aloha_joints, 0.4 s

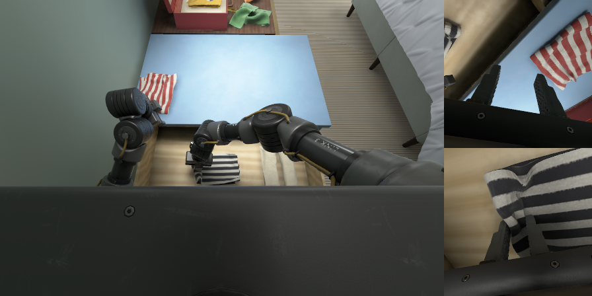R joints 53 -14 -117 54 -44 -15 -23, 381 118 669, 0 22 -97, 0 -97 -22, 24. L joints 10 11 -19 121 30 -105 -67, 495 240 912, 41 -4 -91, 79 51 34, 50. Torso joints 816. Base. Head 0 66. Camera 110 0 1488, 41 0 -91, 0 -100 0
[0.179, 0.197, -0.334, 2.118, 0.526, -1.841, -1.177, 0.45, 0.929, -0.252, -2.034, 0.942, -0.764, -0.260, -0.397, 0.22, 0.816, 0.000, 0.000, 0.000, -0.002, 1.153]

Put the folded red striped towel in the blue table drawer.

[0.179, 0.197, -0.334, 2.118, 0.526, -1.841, -1.176, 0.45, 0.953, -0.202, -1.996, 1.054, -0.713, -0.281, -0.390, 0.22, 0.816, 0.000, 0.000, 0.000, -0.002, 1.153]
